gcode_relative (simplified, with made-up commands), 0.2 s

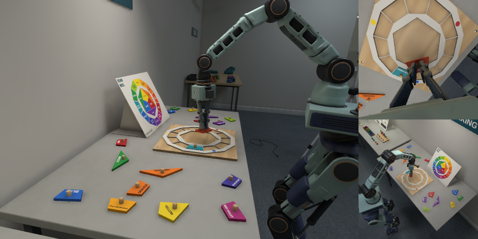R 513 224 99, -8 -1 -100, -48 -88 4, 11. Base. Camera 158 1180 427, 43 -85 -29, -89 -46 4

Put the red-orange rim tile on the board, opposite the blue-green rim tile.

G91 G1 X18.7 Y-47.7 Z-3.1 A-0.1 B0.9 C-12.3 S0.0
